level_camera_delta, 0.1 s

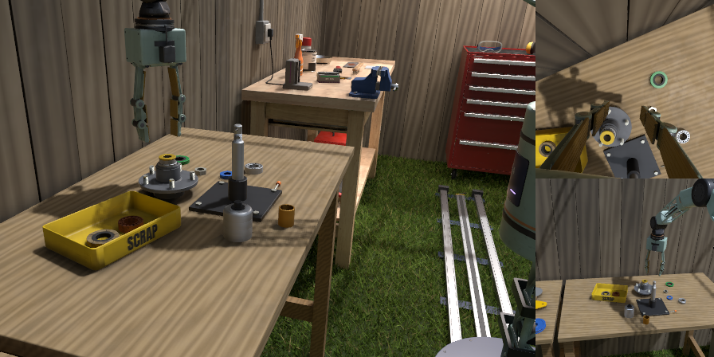R -259 325 1166, 0 100 -1, 74 1 67, 76. Base. Camera 460, 1 36 93, 100 -3 0

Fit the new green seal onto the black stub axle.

R507501558501490501500 B500500500
